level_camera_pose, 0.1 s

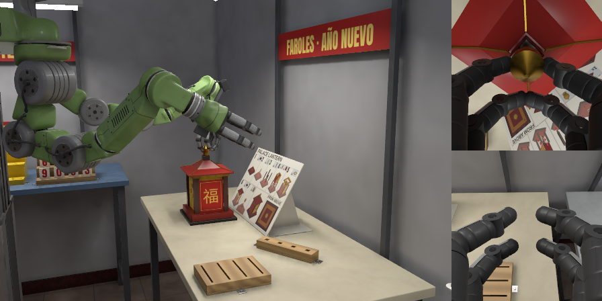R 58 143 1038, 81 50 30, 35 0 -94, 18, tips 18 -17 147, 18 17 146, -18 17 146, -18 -17 147. L -73 284 1742, 0 100 1, 54 0 84, 25, tips 18 20 145, 18 -20 145, -18 -5 141, -18 4 140. Base. Camera 576, 0 17 99, 100 2 0
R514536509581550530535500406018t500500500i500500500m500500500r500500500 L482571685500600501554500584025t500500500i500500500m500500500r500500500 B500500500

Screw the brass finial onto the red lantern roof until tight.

R514535509581550530535500406018m500499500 L480571684500600501587500550010t500469484i500543474m500527483r500474482
